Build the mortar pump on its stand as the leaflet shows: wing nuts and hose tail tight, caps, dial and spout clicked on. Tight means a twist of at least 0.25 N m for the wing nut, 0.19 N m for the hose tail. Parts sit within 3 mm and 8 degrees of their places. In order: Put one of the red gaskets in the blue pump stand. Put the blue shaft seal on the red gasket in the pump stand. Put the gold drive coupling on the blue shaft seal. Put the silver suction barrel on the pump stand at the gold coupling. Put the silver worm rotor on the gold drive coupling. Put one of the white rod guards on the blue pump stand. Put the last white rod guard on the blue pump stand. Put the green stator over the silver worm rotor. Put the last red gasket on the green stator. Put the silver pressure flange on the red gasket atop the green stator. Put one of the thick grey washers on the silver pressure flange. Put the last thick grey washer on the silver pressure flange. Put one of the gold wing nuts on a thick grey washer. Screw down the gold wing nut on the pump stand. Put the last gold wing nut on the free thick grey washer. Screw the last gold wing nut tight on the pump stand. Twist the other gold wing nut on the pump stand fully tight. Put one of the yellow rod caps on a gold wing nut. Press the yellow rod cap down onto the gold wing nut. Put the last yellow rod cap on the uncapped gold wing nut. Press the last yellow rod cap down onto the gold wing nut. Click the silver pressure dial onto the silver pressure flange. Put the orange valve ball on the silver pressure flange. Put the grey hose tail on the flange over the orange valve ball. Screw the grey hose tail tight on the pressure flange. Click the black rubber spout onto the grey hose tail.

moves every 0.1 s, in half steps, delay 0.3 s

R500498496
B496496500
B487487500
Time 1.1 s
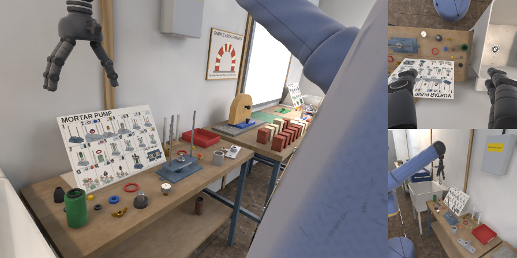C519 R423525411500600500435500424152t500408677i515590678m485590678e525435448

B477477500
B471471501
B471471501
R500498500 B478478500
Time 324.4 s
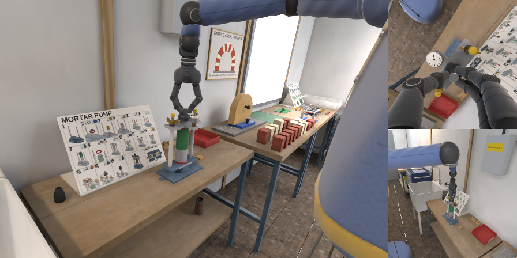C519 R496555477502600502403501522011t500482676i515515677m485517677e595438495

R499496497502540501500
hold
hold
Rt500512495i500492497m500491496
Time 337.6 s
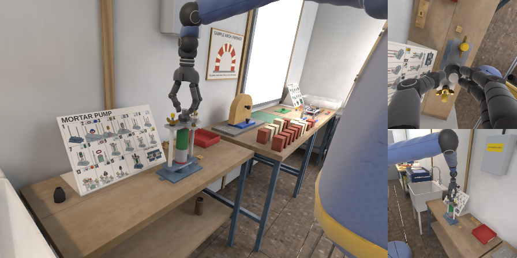C519 R495555478502600502591499459029t500474676i515525678m485525678e590424491

R501500498502508501500t500505500i500494500m500495500
R502498497502532501500t500505500i500494500m500500499
R502500497502556501500t500502499i500498499m500497499
R503506499502564501500t500514494i500490496m500488496
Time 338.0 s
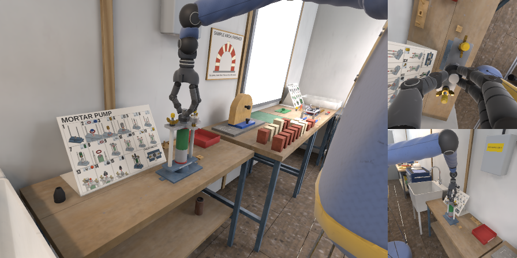C519 R495557478502600502591499459018t500479676i515519678m485520678e590424491

R501512498502566501500t500525488i500483492m500479492
R501514498502566501500t500530484i500479490m500475490
R502514497502566501500i500478489
R502514497502566501500i500479490
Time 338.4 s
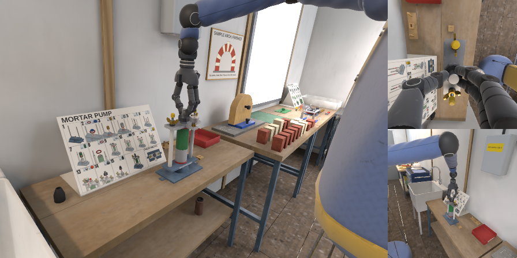C519 R495557478502600503572501430012t500482677i515514678m485519678e591428492

R502514497502566501500
R502514497502566501500
R501514498503566499500
R501514498503568499500
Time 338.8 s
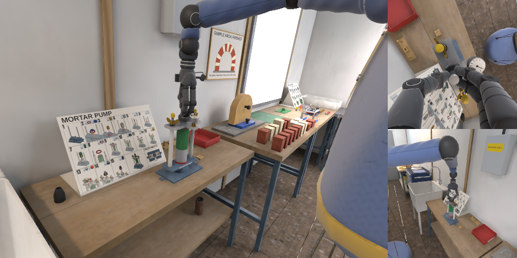C519 R495557478501600502530502404010t500483676i515513677m485518677e593432493

R499514497503568499500
R499514497502566501500
R499514497502566501500
R499516497503566499500
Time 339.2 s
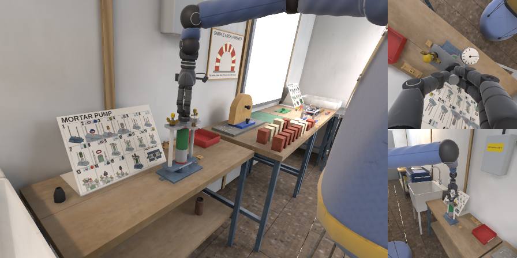C519 R496557478501600502481503402009t500483676i515513677m485518677e594437494

R499516497503566499500
R499514497502562501500
R500514500502550501500
R500514500502544501500
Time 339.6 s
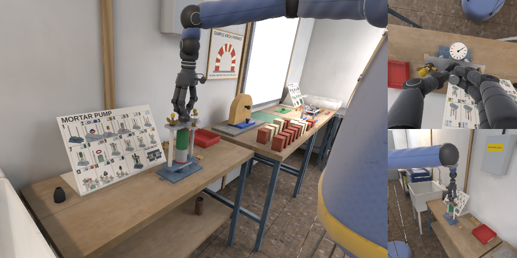C519 R496558478502600503437503423009t500483676i515513676m485518677e595441495

R498516499502542501500
R500516500500536500500
R500514500500526500500
R500516500502518501500
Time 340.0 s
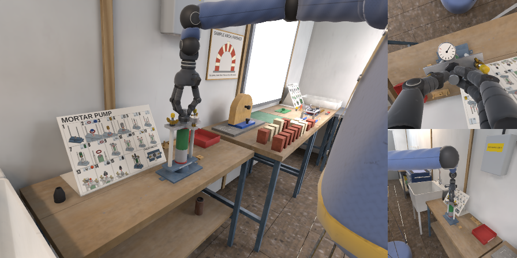C519 R496558477502600503413503450009t500483675i515513676m485517677e595444496

R500516500502514501500
R500516500500514500500
R499498497500496500500
hold
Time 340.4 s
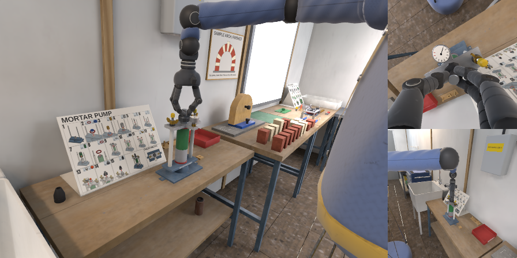C519 R496558477502600503404503472009t500483675i515512676m485517677e595445496

hold
R501498498
hold
R501496498t500516493i500488496m500487496
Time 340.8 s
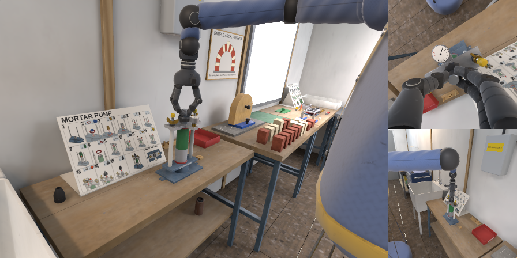C519 R496558477502600502404503472009t500483676i515512676m485517677e596445496

R499488497t500502500i500499500m500498500e501484498
R499486497t500499500i500501500m500501500e499476497
Rt500498499i500502499m500502499
Rt500497499i500503499m500503499
